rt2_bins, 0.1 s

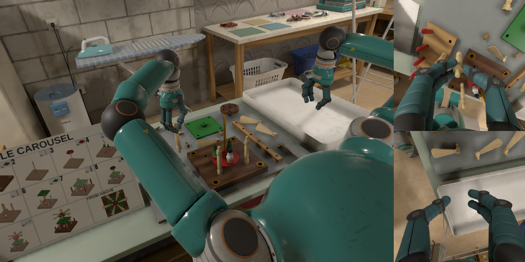R 355 -404 203, 12 -8 -99, 95 -29 14, 32, tips 0 -25 145, 12 24 146, -12 24 147. L 583 43 183, 1 0 -100, 25 -97 0, 8, tips 0 13 145, 12 -12 146, -12 -11 146. Base. Camera -109 403 671, 70 -45 -55, -58 -81 -8

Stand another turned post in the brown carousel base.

0 128 128 128 128 128 128 189 128 128 128 128 128 128 128 128 128 119 111 128 128 127 121 255 128 128 128 128 128 128 128 128 128 128 128 128
